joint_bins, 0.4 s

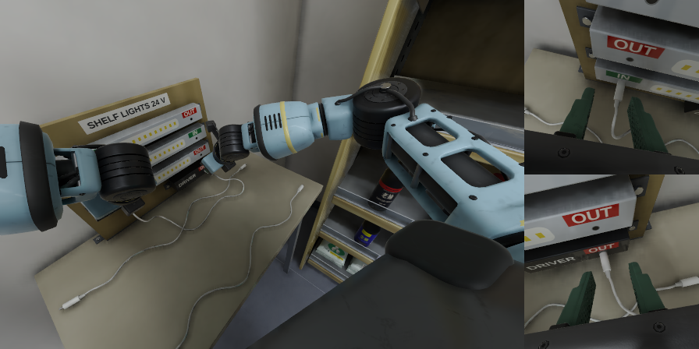R joints 124 27 -114 86 59 -42 -126, 693 -121 90, 65 18 -74, 38 -92 11, 40. L joints 138 15 -118 101 69 -86 -66, 581 125 156, 55 39 -74, 48 -87 -10, 40. Torso joints 409. Base. Camera 185 -39 500, 65 -34 -68, -47 -88 0

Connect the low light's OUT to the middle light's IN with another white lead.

124 124 133 126 108 93 186 100 120 128 127 124 141 102 171 100 128 128 128 128
